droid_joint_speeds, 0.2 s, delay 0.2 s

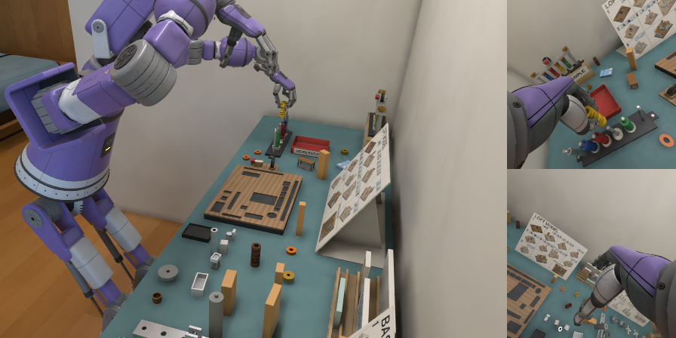R joints 140 20 -61 95 79 -115 69, 462 -26 1304, 0 0 -100, 100 0 0, 96, tips 15 -12 123, 21 106 124, 4 106 125, -13 107 122. L joints 93 91 -72 64 113 -54 -35, 437 643 984, 0 -1 -100, -100 2 0, 14, tips 14 -32 123, 24 -60 125, 5 -62 125, -10 -43 55. Torso joints 433. Base. Camera 721 -963 1552, -21 86 -47, 96 27 6

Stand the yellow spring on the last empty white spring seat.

[0.00, 0.00, 0.00, 0.00, 0.00, 0.00, 0.00, 0.00, 0.000, 0.000, 0.000, 0.000, 0.000, 0.000, 0.000, 0.000, 0.000, 0.000, 0.000, 0.000, -0.02, -0.05, -0.01, -0.12, 0.06, 0.00, -0.10, 1.00, 0.000, 0.000, 0.000, 0.000, 0.000, 0.000, 0.000, 0.000, 0.000, 0.000, 0.000, 0.000, 0.000, 0.000, 0.000, 0.00]
